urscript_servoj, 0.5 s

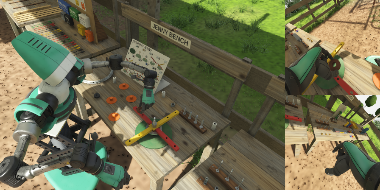R joints 112 76 -73 87 87 -80 6, 556 -442 284, 0 -1 -100, 100 9 0, 42, tips 15 7 125, 15 86 125, 6 43 74, -10 41 65, -21 39 59. L joints 97 36 -74 76 115 -78 -26, 553 70 170, -29 -8 -95, -32 95 1, 26, tips 15 -18 124, 15 -73 125, 6 -45 63, -10 -42 56, -22 -42 51. Torso joints 187. Base. Camera 723 -789 1081, -14 73 -67, 98 19 0
servoj([1.9555, 1.3236, -1.2736, 1.5220, 1.5195, -1.4046, 0.1040]) # right
rq_move(143) # right
set_thumb([0.015, 0.007, 0.125]) # right
set_index([0.015, 0.086, 0.125]) # right
set_middle([0.006, 0.043, 0.074]) # right
set_ring([-0.010, 0.041, 0.065]) # right
set_little([-0.021, 0.039, 0.059]) # right
servoj([1.6886, 0.6260, -1.2859, 1.3288, 2.0016, -1.3675, -0.4527]) # left
rq_move(186) # left
set_thumb([0.015, -0.018, 0.124]) # left
set_index([0.015, -0.073, 0.125]) # left
set_middle([0.006, -0.045, 0.063]) # left
set_ring([-0.010, -0.042, 0.056]) # left
set_little([-0.022, -0.042, 0.051]) # left
set_torso([0.187])
set_base([0.000, 0.000, 0.0000])

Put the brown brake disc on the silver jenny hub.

servoj([1.9575, 1.3222, -1.2726, 1.5228, 1.5192, -1.4077, 0.1060]) # right
rq_move(144) # right
servoj([1.7773, 0.3527, -1.3172, 0.8804, 1.9311, -1.3133, -0.4020]) # left
rq_move(227) # left
set_thumb([0.016, -0.033, 0.122]) # left
set_index([0.017, -0.059, 0.122]) # left
set_ring([-0.010, -0.043, 0.056]) # left
set_little([-0.021, -0.041, 0.051]) # left
set_base([0.000, 0.000, -0.0001])
